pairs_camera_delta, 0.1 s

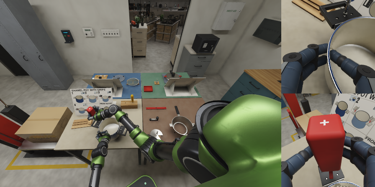R -388 155 812, -78 -3 63, 52 -61 60, 36, tips 0 -27 145, 12 26 147, -12 26 146. L -343 348 874, -57 -1 82, 71 -50 49, 0, tips 0 9 145, 12 -5 145, -12 -6 146. Base. Camera 1847, 0 -70 -71

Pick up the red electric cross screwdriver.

R: position x=+0 y=+3 z=+2 rotation rx=+0.0 ry=+0.0 rz=+0.0 grip=-15 thumb thumb_x=+0 thumb_y=+24 thumb_z=-9 index index_x=+0 index_y=-21 index_z=-7 middle middle_x=+0 middle_y=-20 middle_z=-7 | L: position x=+0 y=+1 z=-1 rotation rx=+0.0 ry=+0.0 rz=-0.1 thumb thumb_x=+0 thumb_y=-20 thumb_z=-10 index index_x=+0 index_y=+13 index_z=-6 middle middle_x=+0 middle_y=+13 middle_z=-7 | base forward=+0 left=+0 turn_left=+0.0
